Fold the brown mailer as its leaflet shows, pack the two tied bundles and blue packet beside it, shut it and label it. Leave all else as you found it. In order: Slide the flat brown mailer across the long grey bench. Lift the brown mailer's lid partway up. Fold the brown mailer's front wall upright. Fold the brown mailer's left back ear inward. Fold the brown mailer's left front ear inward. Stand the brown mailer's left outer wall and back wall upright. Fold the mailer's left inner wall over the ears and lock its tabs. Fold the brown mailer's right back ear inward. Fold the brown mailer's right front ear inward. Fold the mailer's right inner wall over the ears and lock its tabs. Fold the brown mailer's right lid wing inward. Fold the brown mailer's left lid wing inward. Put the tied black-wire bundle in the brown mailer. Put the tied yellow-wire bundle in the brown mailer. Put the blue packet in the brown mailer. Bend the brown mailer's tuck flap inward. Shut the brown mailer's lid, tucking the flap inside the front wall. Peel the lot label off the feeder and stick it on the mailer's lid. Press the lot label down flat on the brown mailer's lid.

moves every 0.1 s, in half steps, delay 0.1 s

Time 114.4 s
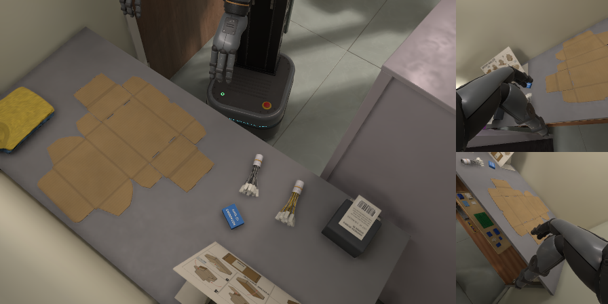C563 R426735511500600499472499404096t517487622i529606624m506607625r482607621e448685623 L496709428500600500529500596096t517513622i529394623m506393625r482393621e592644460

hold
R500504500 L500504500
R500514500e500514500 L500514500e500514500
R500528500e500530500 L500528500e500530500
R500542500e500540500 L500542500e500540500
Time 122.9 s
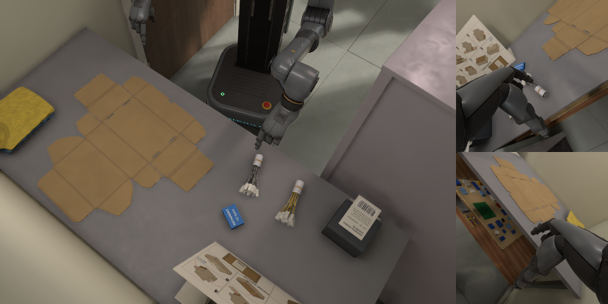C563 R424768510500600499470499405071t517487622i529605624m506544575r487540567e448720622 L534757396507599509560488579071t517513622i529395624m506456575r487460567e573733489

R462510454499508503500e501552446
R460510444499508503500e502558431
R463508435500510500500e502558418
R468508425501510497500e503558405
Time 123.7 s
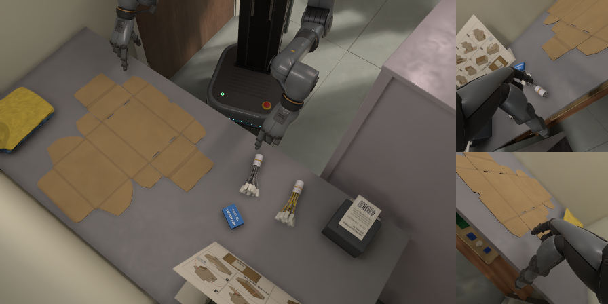C563 R412771482503600499459500409071t517487622i529605624m506544575r487540567e449742588 L534757397507599510560488579071t517513622i529395624m506456575r487460567e573733489

R530482391502496489500e517516372
R541476391502494489500e518506376
R550470398503492490500e519494384
R555464407503488490500e522486394
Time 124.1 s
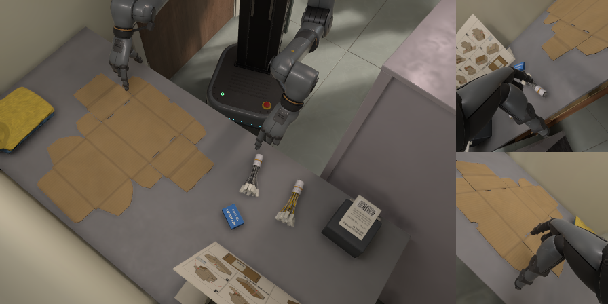C563 R417768459512599501461505408071t517487622i529605624m506544575r487540567e452746561 L534757396508599510560488579071t517513622i529395624m506456575r487460567e573733489

R557462417503488490500e523482406
R553464431504490492500e520480422
R546468445502490495500e518480438
R536474459501492497500e515484454
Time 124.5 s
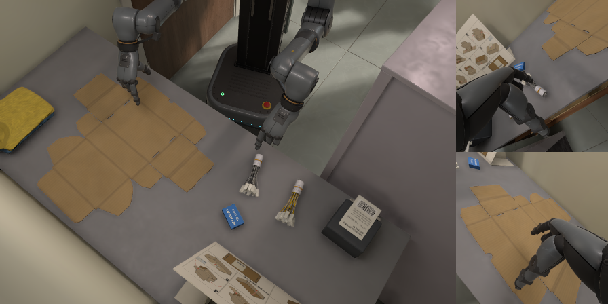C563 R431760440519598506471511405071t517487622i529605624m506544575r487540567e458741537 L535757396507599510560488579071t517513622i529395624m506456575r487460567e573733489

R525482476501494497500e510490471
R515492488
R503498497
hold
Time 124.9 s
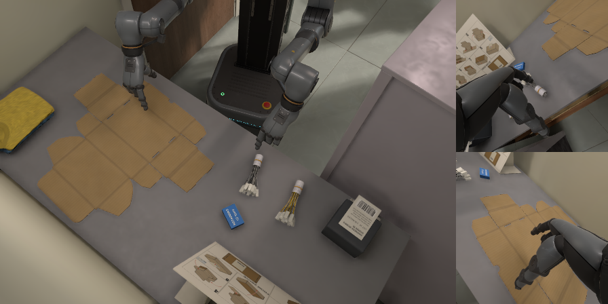C563 R436757435520598507474512404071t517487622i529605624m506544575r487540567e459740533 L535757396507599510560488579071t517513622i529395624m506456575r487460567e573733489

hold
hold
B503500500
B515500500
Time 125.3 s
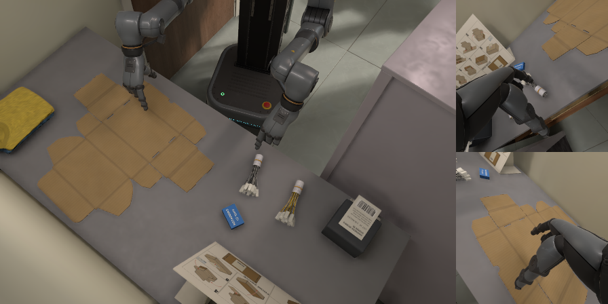C563 R435757435520598507474512404071t517487622i529605624m506544575r487540567e459740533 L534757396507599510560488579071t517513622i529395624m506456575r487460567e573733489

B530500500
B542500500
B546500500
B542500501
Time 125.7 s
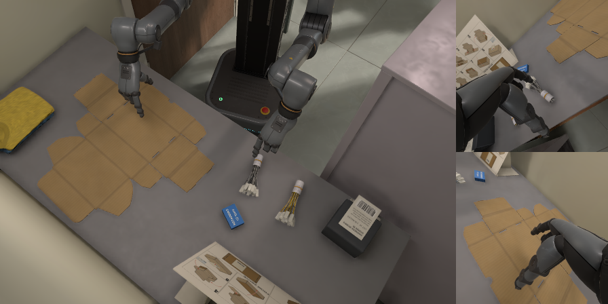C563 R432757422520598507474512404071t517487622i529605624m506544575r487540567e455740518 L531757384507599510560488579071t517513622i529395624m506456575r487460567e568733474

B528500501
B511500499
B501500489
B498500473
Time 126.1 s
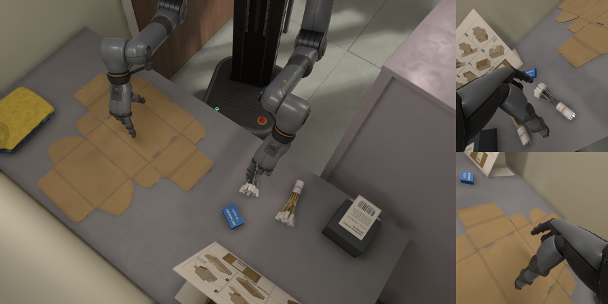C563 R428757411520598508474513404071t517487622i529605624m506544575r487540567e452740511 L527758373508599511560487579071t517513622i529395624m506456575r487460567e566733466

R498496507 L498494505 B499500454
L492504497 B500500440
L491506495 B501500432
R496500502 L496500500 B501500432
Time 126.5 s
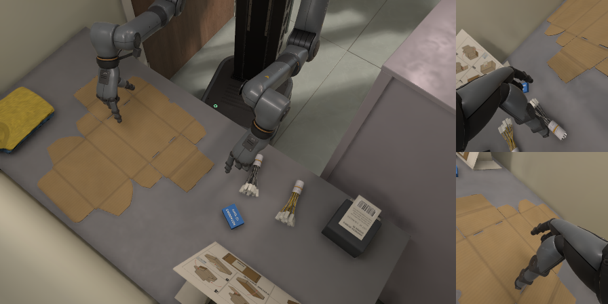C563 R414756425521598505463512408071t517487622i529605624m506544575r487540567e449740520 L508757375508599509568488572071t517513622i529395624m506456575r487460567e557733463

B500500437
B499500447
R504500499 B500500461
L503502498 B500500479
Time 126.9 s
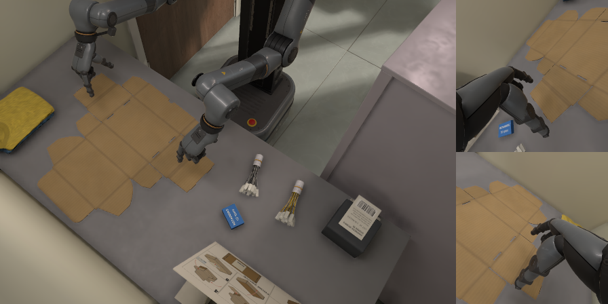C563 R393756449521598501447512416071t517487622i529605624m506544575r487540567e445740535 L476757382510599507581487558071t517513622i529395624m506456575r487460567e540733459

R503500495 L505502496
hold
R503498497
hold
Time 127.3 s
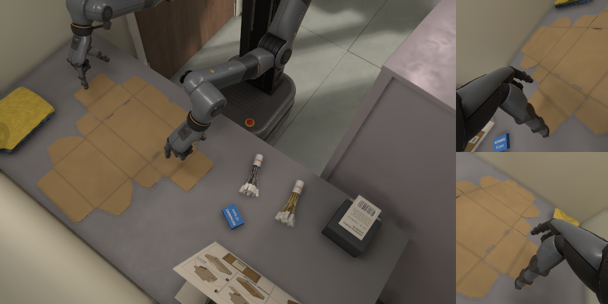C563 R390757453521598500444512418071t517487622i529605624m506544575r487540567e445740538 L470757384511599507583487555071t517513622i529395624m506456575r487460567e537733458

L500500500
hold
hold
hold
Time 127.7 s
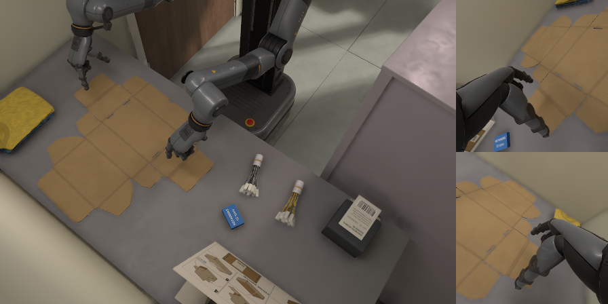C563 R390757453521598500444512418071t517487622i529605624m506544575r487540567e445740537 L470757384510599507583488555071t517513622i529395624m506456575r487460567e537733458

E503505
E511518
E517529
E516528
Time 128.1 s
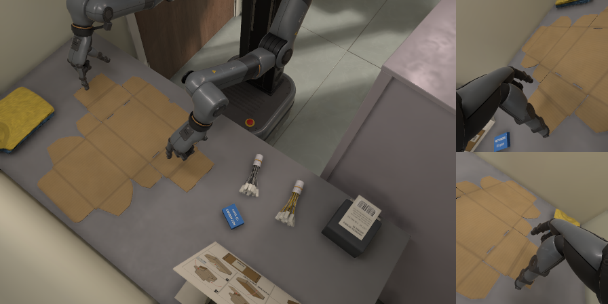C563 R390757453521598500444512418071t517487622i529605624m506544575r487540567e445740537 L470757384510599507583488555071t517513622i529395624m506456575r487460567e537733458

hold
hold
hold
hold
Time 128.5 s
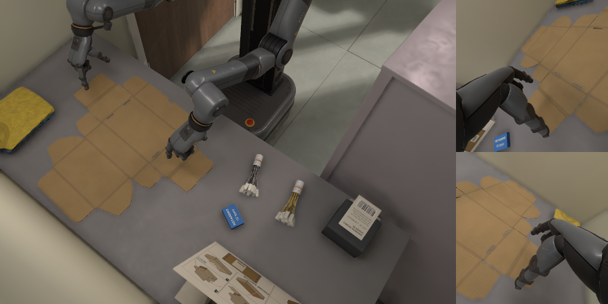C563 R390757453521598500444512418071t517487622i529605624m506544575r487540567e445740537 L470757384510599507583488555071t517513622i529395624m506456575r487460567e537733458

hold
hold
R483528487e477494509 L489528481e514490478
R467558475e455486516 L476556460e521476458
R457572467e454480508 L474572450e502468459
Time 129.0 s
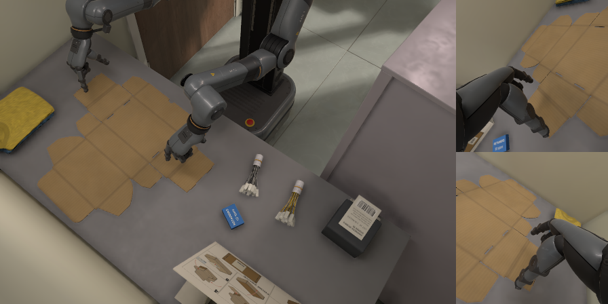C563 R388760452521598500444512418071t517487622i529605624m506544575r487540567e443739538 L469761381511599507583487555071t517513622i529395624m506456575r487460567e538732457

R459570468e470480492 L475570452
R469562478 L480562465
R481554487 L488552479
R493546493500500503500 L496548491
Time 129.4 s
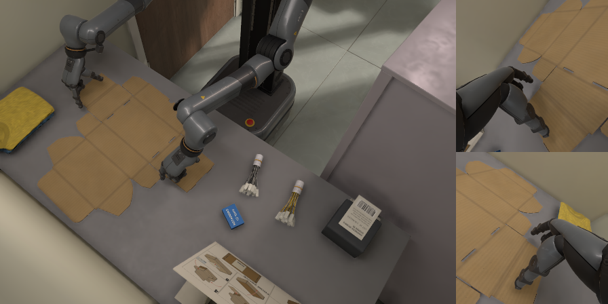C563 R380774445522598500444513418071t517487622i529605624m506544575r487540567e436735537 L464775373511599508583487555071t517513622i529395623m506456575r487460567e536726450

R499540498 L498542497
R500526500 L500526500
hold
hold
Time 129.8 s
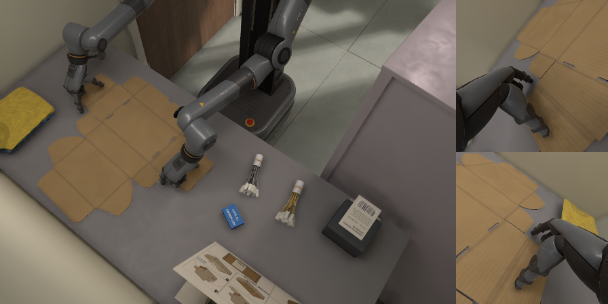C563 R380780445520598499444511418071t517487622i529605623m506544575r487540567e436735536 L464781372510599507583488555071t517513622i529395623m506456575r487460567e534724449

hold
R516508508 L505508516
R532508517i500501500 L513510535
R543506528503498498500 L531508549502498499500
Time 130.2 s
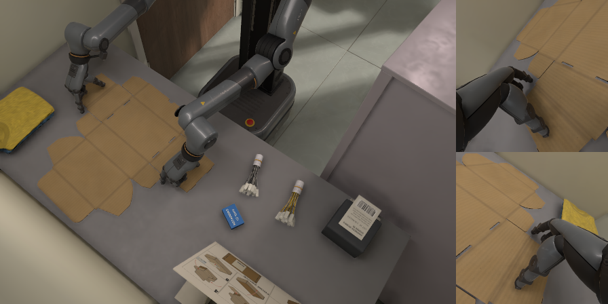C563 R381780446520598499443511418072t517487622i529608622m506544575r487540567e437736538 L464781374509599506583489555072t517513622i529393623m506456575r487460567e535726450

R545506539503496498500i499496501 L544508554
R544504544i499493502e513522555 L551506554502496496500i499505501
R544504544503496498500e507518561 L553506556i499507502
R543506546i499493502 L551506557503498498500i499509503
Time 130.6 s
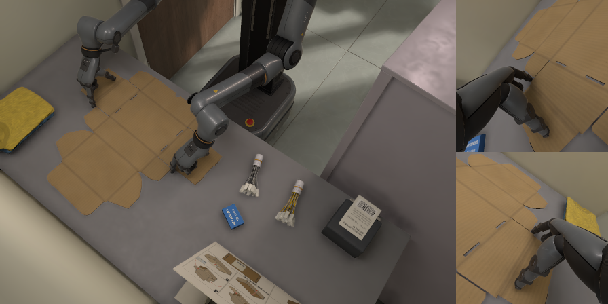C563 R390780453520598499445511417072t517487622i529608622m506544575r487540567e442742547 L472781384509599506581489557073t517513622i529391622m506456575r487460567e545736459

R543506546502496496500i499492503 L550508555503498498500i499510503
R544506544503496498500i499490503 L551508554502496496500i499512504e552526544
R546506543503496498500i499488503 L553508556i499513504e566520534
R544508544503496498500i499488503 L553508556504498495500i499514504e565516535
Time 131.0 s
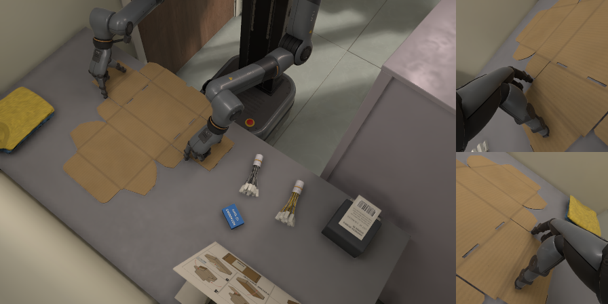C563 R398780462520598499447510416071t517487622i529605623m506544575r487540567e447745558 L482781396508600505580490559071t517513622i529395624m506456575r487460567e555743470

R544508544505496496500i499488503 L553510556505498496500i499513503
R544508547505496496500i499488503 L553510556505496496500i499512502
R540504542505496496500i499488503 L549506551i499511502
R522484524 L531486529
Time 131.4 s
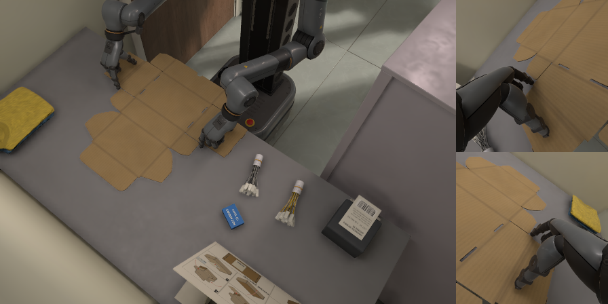C563 R408780472520598499449510414067t517487622i528598625m506544575r487540567e455748569 L494781408507600506579491561067t517513622i528402626m506456575r487460567e570747482

R498462501502498496500 L507464507503502493500
R478456474491504494500i500504499 L480468517498512497500i500497500
R470466458479508491500i501512497 L462488547490524500500i501488498
R468474452470510489500i501513497 L459502567487530502500i501487497
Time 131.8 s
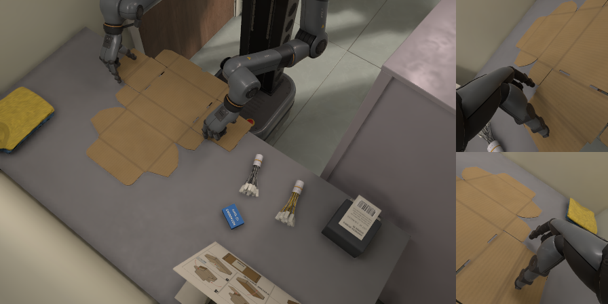C563 R406773469523597495448508415065t517487622i528594627m506544575r487540567e453748568 L492776412509600504582490556065t517513622i528406627m506456575r487460567e570747481

R468476452469510491500i501509498e487496485 L459502569487530502500
R469478451469512491500e478494494 L458504568487530502500
R466480450469512491500 L456504566487532502500
R465478451469512491500 L456504566488532504500i500499500
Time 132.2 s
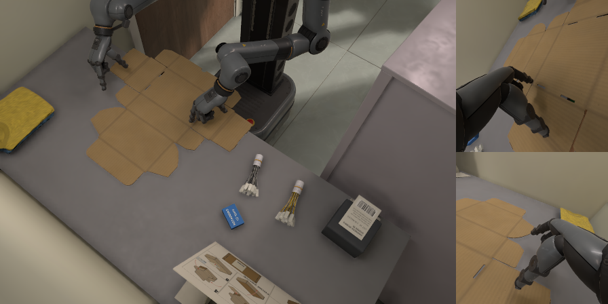C563 R400768458529591471442493419071t517487622i529605624m506544575r487540567e450747564 L483776426507599492593497537071t517513622i529395624m506456575r487460567e573748486

R470480455470510492500e492496481 L458502565488530504500
R482486471481506494500e491496494 L459504567488530504500
Re496498501 L459504567488530504500
R500500500498502501500 L456504566487530502500
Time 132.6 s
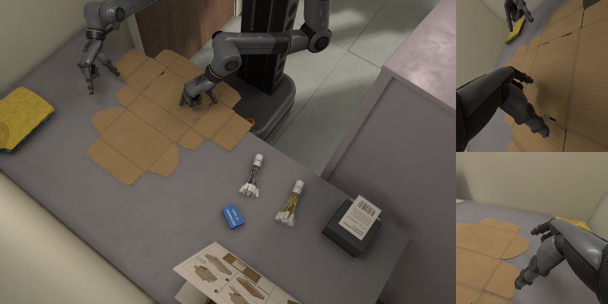C563 R394764450532583455437483425071t517487622i529605624m506544575r487540567e448746560 L474777440502598481599501515071t517513622i529396624m506456575r487460567e574748488

L460508561487528502500
L475528538492518503500
L494546512
L501538502
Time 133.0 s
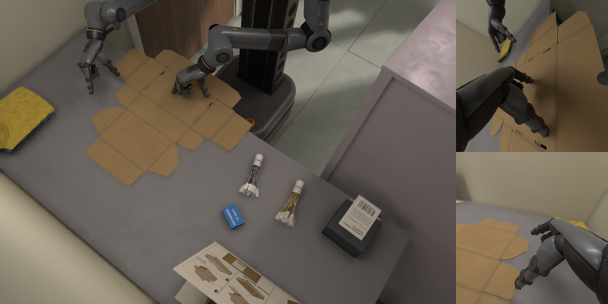C563 R394764450530583454436482425071t517487622i529605624m506544575r487540567e449746560 L467781450496596474600503498071t517513622i529396624m506456575r487460567e574748489

hold
Li500498499
Lt502498501i500497499
hold
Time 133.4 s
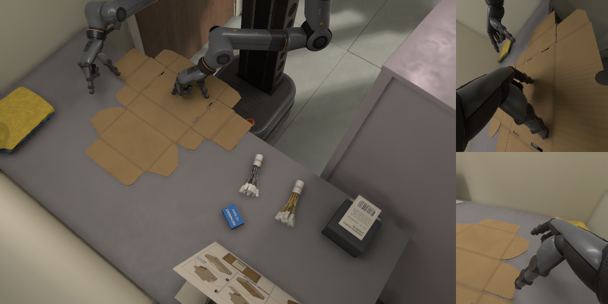C563 R395764450530584454436482425071t517487622i529605624m506544575r487540567e449746560 L466782450495596473600505499072t515515621i529397625m506456575r487460567e575748490

Lt503497501
R498502497 Li500496499
R496502495 L503522498
Lt504497502
hold
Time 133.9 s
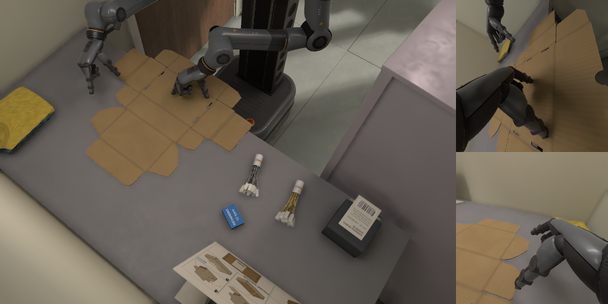C563 R395764450530584454436482425071t517487622i529605624m506544575r487540567e448746560 L467781450496596473600504499072t515514621i529396624m506456575r487460567e574748489

Lt504496502
Li500496498
R485506489499502496500 L504522499497500502500t504496501
R460510472496508488500 L506520501487500509500t505496501
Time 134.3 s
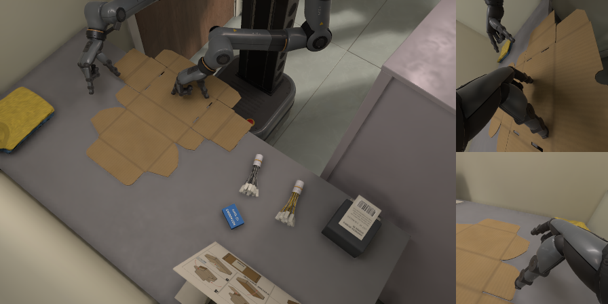C563 R395764450530584454436482425071t517487622i529605624m506544575r487540567e448746560 L467782450496596473600504498072t516514621i529396624m506456575r487460567e574748489

R442514461493512483500 L507520503481500514500t505495502i501495498
R437516457492514481500 L507520503477500516500
R443518459492516481500 L507518503479500515500i500494498
R451524464492518481500 L507518503482502516500t506494502
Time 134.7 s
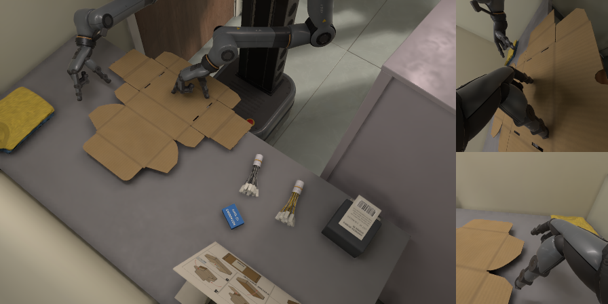C563 R383766442537576447428487432071t517487622i529605624m506544575r487540567e441742549 L467781450486590459599514497072t516514621i529396624m506456575r487460567e580748497

R465532469491520484500 L504518502483502515500
R474538474489522485500e495492484 L503520500485500513500
R497538472487520485500e499500498 L500520500490500510500
R527528466479518485500e513508508 L499520498496500505500
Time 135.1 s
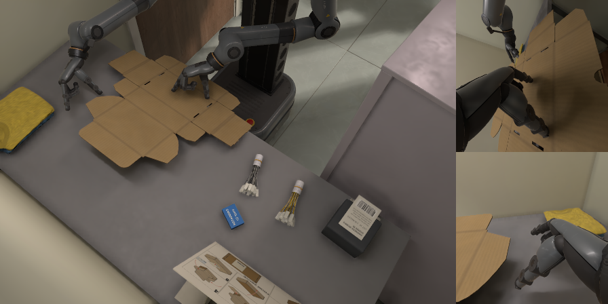C563 R377772435537567436418492443071t517487622i529605624m506544575r487540567e440740545 L468781451478583448597522495072t517513622i529393623m506456575r487460567e583747504

R553518457477512485500e523514511
R563506454482506488500e519510506
R554486469488502494500e512508513 L498518494503500500500t506494502i500497499
R535454494e506508528 L496518495506500498500i500498499
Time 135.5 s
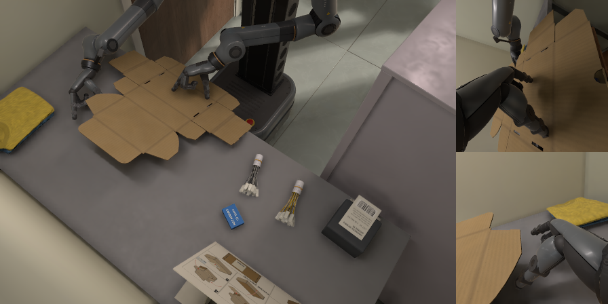C563 R386775427538555426413493451071t517487622i529605624m506544575r487540567e443742546 L468781451477582447597523494072t516513622i529393623m506456575r487460567e583747505

R518448512e503508532 L497518492514500492500
R515462511502496499500 L496520491524500485500
R517478510502492499500 L493520490528500480500i500499500
R521482512504490499500 L493520490526498478500i500501500
